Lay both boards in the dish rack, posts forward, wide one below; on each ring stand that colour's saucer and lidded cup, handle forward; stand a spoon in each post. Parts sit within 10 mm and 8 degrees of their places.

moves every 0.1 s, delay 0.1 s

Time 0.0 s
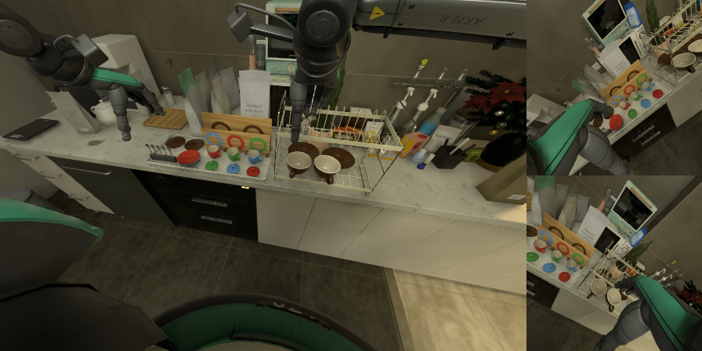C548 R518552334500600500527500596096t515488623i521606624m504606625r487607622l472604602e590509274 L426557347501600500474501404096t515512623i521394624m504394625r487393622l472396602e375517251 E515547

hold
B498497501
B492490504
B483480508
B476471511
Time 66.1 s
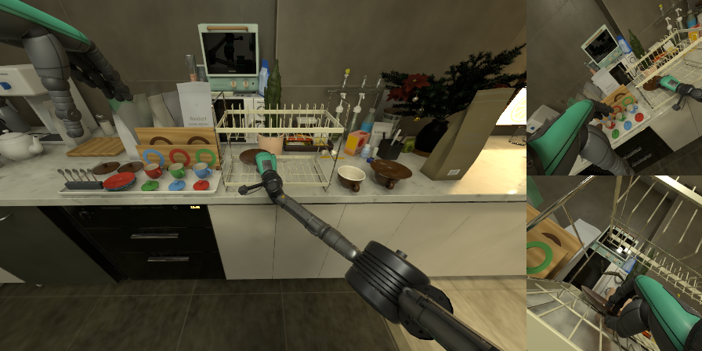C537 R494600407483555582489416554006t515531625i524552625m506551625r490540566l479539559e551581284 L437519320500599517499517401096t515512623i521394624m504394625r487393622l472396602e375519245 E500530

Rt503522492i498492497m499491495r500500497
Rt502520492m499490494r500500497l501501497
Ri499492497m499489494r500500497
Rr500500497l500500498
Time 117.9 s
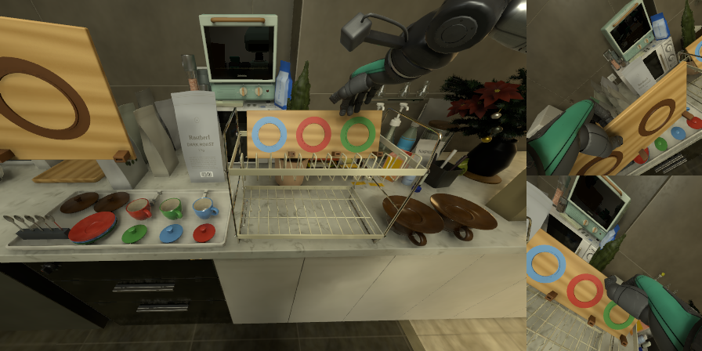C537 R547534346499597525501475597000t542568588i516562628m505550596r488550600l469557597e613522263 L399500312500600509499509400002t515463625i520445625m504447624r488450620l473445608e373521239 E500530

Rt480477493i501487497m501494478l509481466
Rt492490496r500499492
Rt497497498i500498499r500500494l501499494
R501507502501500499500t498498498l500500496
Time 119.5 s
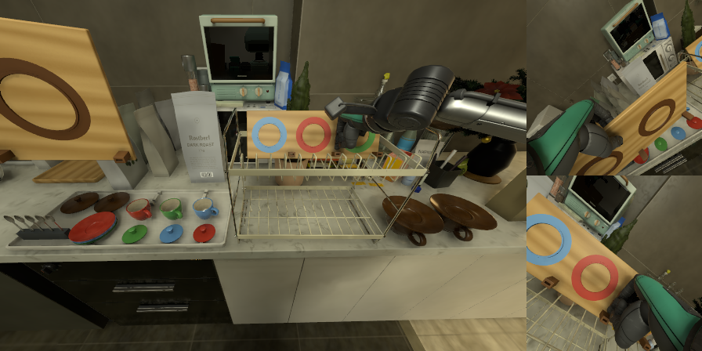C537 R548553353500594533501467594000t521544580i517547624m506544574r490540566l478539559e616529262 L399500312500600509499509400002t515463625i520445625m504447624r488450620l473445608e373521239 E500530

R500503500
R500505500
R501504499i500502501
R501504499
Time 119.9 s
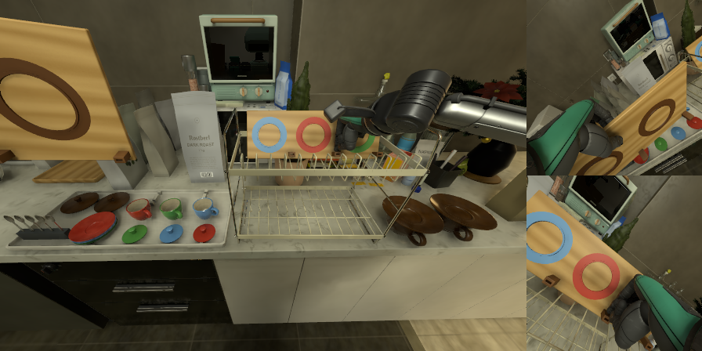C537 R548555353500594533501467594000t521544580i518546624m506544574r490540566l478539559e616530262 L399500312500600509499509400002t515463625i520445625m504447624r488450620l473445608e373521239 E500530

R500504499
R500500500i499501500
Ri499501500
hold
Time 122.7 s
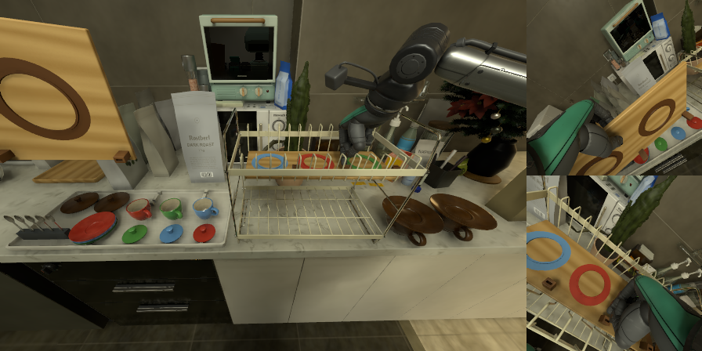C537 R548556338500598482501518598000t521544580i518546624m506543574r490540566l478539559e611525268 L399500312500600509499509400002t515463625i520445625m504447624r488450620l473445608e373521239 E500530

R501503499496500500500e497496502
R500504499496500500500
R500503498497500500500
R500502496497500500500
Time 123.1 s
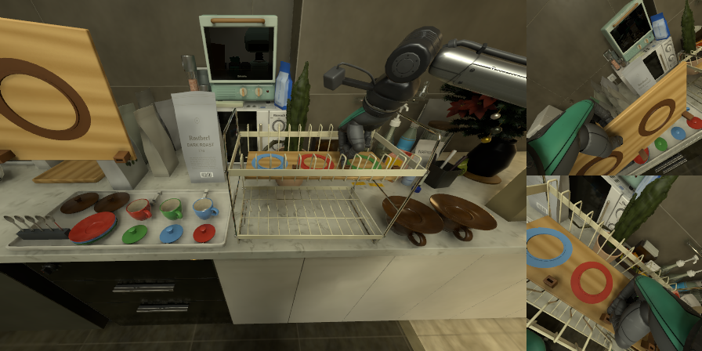C537 R548558338500597476501524597000t521544580i517546624m506543574r490540566l478539559e610525269 L399500312500600509499509400002t515463625i520445625m504447624r488450620l473445608e373521239 E500530

R501501496
R501500497499500500500
hold
Ri500502501
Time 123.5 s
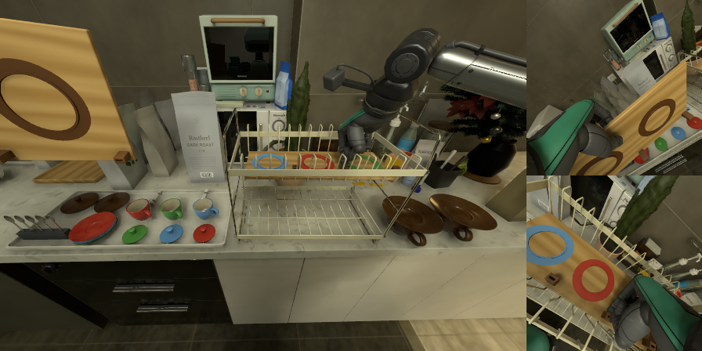C537 R548558336500597474501526597000t521544580i517547624m506543574r490540566l478539559e610525269 L399500312500600509499509400002t515463625i520445625m504447624r488450620l473445608e373521239 E500530

hold
R500496501i500501500
R500485503
R500470505
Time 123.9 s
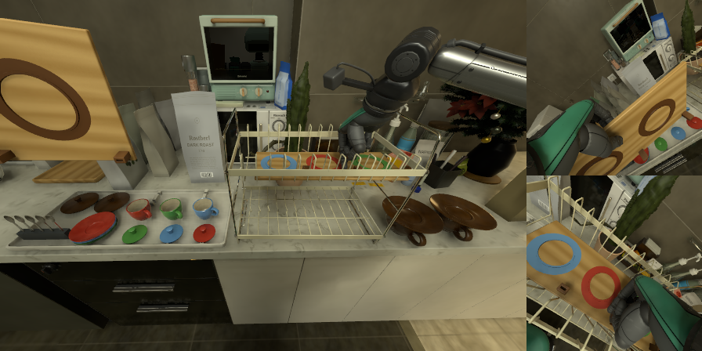C537 R548557337500597474501526597000t521544580i517548624m506544574r490540566l478539559e610525269 L399500312500600509499509400002t515463625i520445625m504447624r488450620l473445608e373521239 E500530

R500456505
R499450503
R500456501
R500469500e491485503
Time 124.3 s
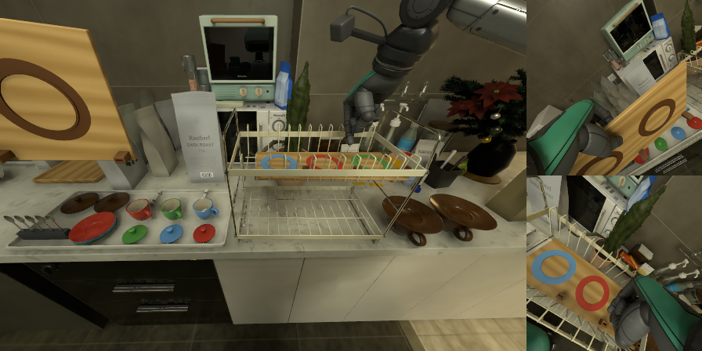C537 R548538339500597474501526597000t521544580i517548624m506544574r490540566l478539559e605518273 L399500312500600509499509400002t515463625i520445625m504447624r488450620l473445608e374521239 E500530

R501484500
hold
R501499500
hold
hold
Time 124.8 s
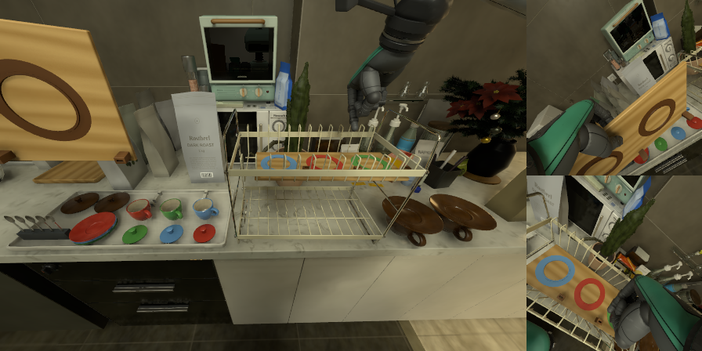C537 R548534339500597474501526597000t521544580i517548624m506544574r490540566l478539559e604516273 L399500312500600509499509400002t515463625i520445625m504447624r488450620l473445608e373521239 E500530

R501502499
R510512496499500500500
R519525492
R527536489
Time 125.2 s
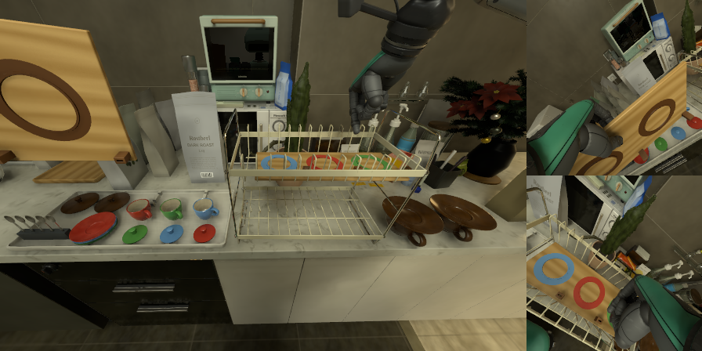C537 R552539338500596473501527596000t521544580i517548624m506544574r490540566l478539559e607518271 L399500312500600509499509400002t515463625i520445625m504447624r488450620l473445608e374521239 E500530

R528541488499500501500
R520539491
R508533495
R497522498
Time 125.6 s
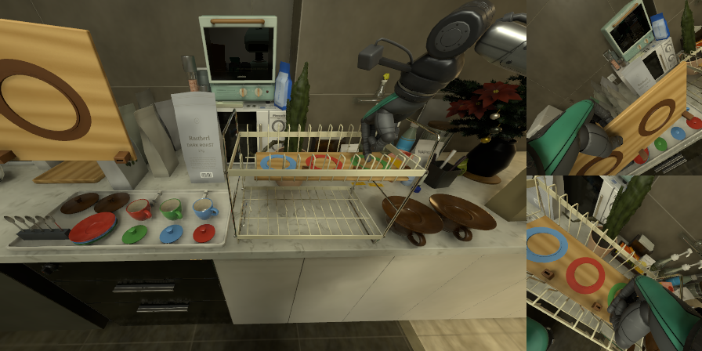C537 R559553334499596472501528596000t521544580i517548624m506544574r490540566l478539559e613525264 L399500312500600509499509400002t515463625i520445625m504447624r488450620l473445608e373521239 E500530

R491512500
R489505500e496497504
R489500500i499503501e496494504
R489499499
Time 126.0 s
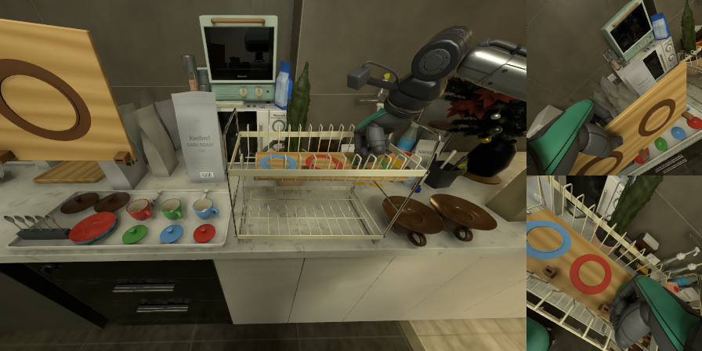C537 R556557334499596472501528596000t521544580i517548624m506544574r490540566l478539559e614527264 L399500312500600509499509400002t515463625i520445625m504447624r488450620l473445608e373521239 E500530

R489499499
R487499499
R486499499500500499500
hold
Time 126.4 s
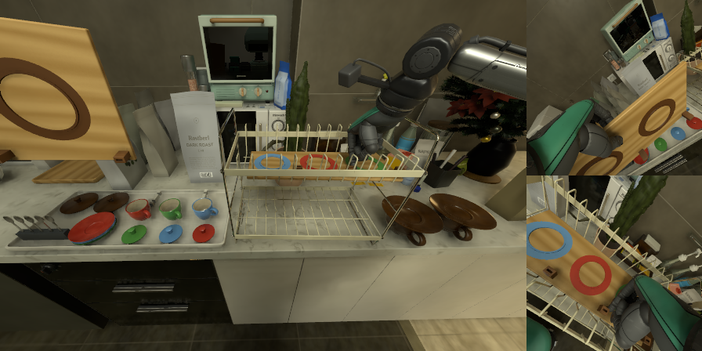C537 R552557334498596472501528596000t520545580i517551625m506544574r490540566l478539559e612525266 L399500312500600509499509400002t515463625i520445625m504447624r488450620l473445608e373521239 E500530

Ri500499500
hold
Ri500497499
Ri501494498
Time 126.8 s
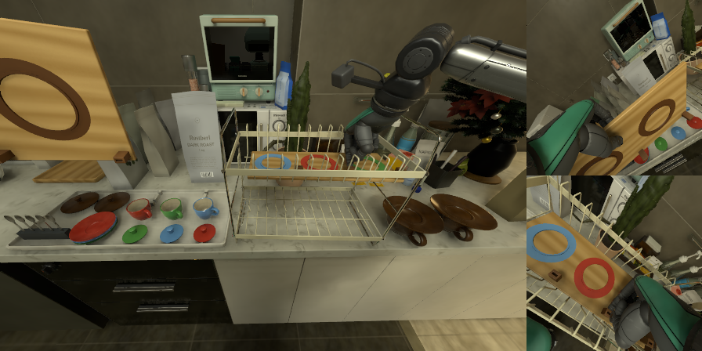C537 R550557334500596472501528596000t521544580i517552626m506544574r490540566l478539559e612525267 L399500312500600509499509400002t515463625i520445625m504447624r488450620l473445608e374521239 E500530

R500500500i501494498
Ri501494498
R500498499i501494498
R503488498i501494498
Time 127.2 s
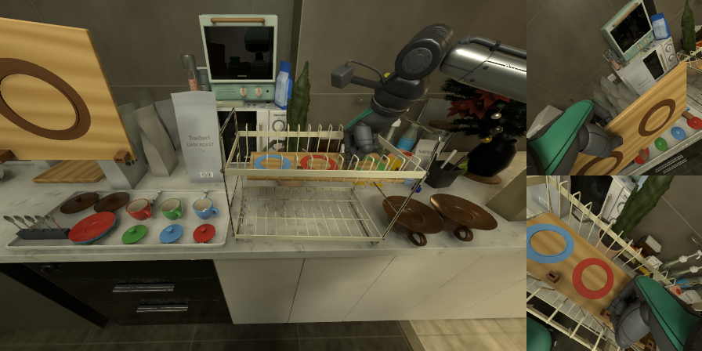C537 R550557334500596472501528596000t521544580i517548625m506544574r490540566l478539559e612525267 L399500312500600509499509400002t515463625i520445625m504447624r488450620l473445608e374521239 E500530

R504476499i501495498
R500461503
R494453507i500499499
R491456508i499504501
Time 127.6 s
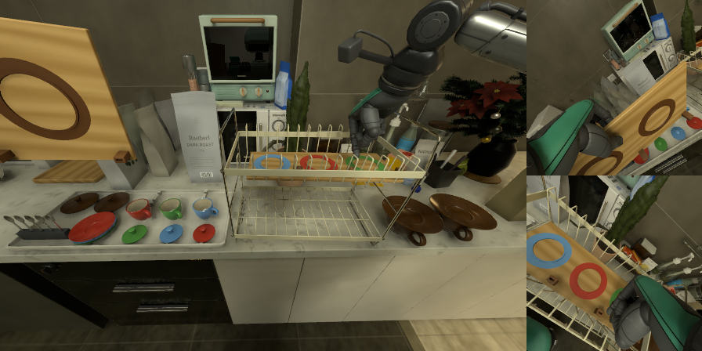C537 R550544336499596472501528596000t521543580i518544623m506544574r490540566l478539559e608520270 L399500312500600509499509400002t515463625i520445625m504447624r488450620l473445608e373521239 E500530

R493468506i499505502
R497482503
Ri500502501
hold
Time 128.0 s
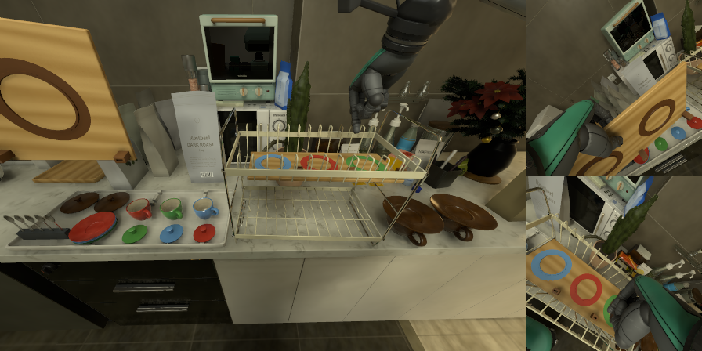C537 R548535337500596472501528596000t521544580i517548625m506544574r490540566l478539559e605517272 L399500312500600509499509400002t515463625i520445625m504447624r488450620l473445608e374521239 E500530

hold
hold
hold
hold
R506512496500501500500e508503493
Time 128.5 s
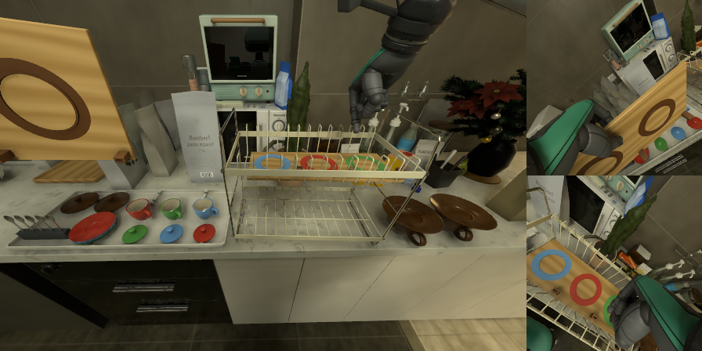C537 R548535337500596472501528596000t521544580i518548624m506544574r490540566l478539559e604517273 L399500312500600509499509400002t515463625i520445625m504447624r488450620l473445608e374521239 E500530

R512525491
R516536488500502500500
R516539488500502500500
R510537492
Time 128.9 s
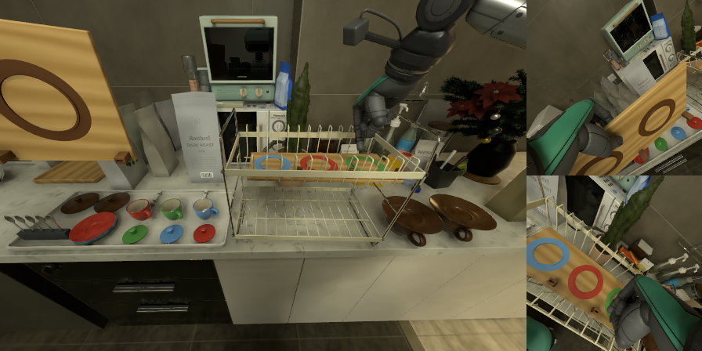C537 R553546334499596472503528596000t521544580i518548624m506544574r490540566l478539559e609520269 L399500312500600509499509400002t515463625i520445625m504447624r488450620l473445608e373521239 E500530

R504531496
R497520499
R492510500
R490503500
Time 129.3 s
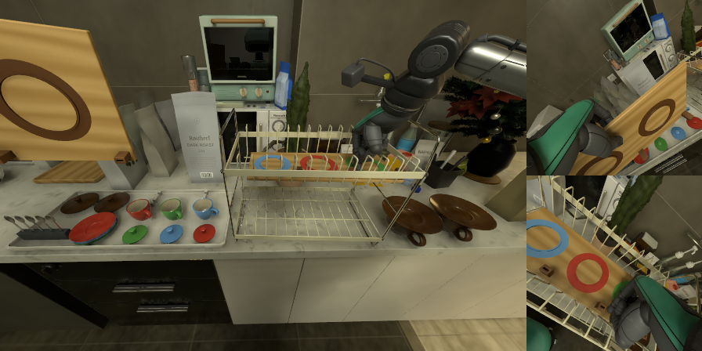C537 R554557333499596472504528596000t521544580i518548624m506544574r490540566l478539559e613526265 L399500312500600509499509400002t515463625i520445625m504447624r488450620l473445608e373521239 E500530

R489502499
R488501499
R487500499
hold
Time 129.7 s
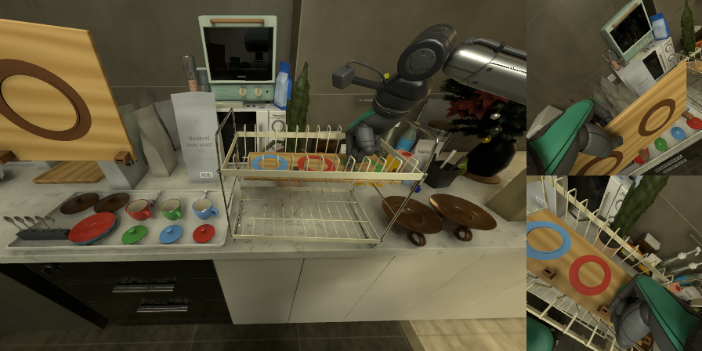C537 R550557333498596472503528596000t521544580i518548625m506544574r490540566l478539559e612526267 L399500312500600509499509400002t515463625i520445625m504447624r488450620l473445608e373521239 E500530

R496499498
Ri500499499
Ri500498499
hold
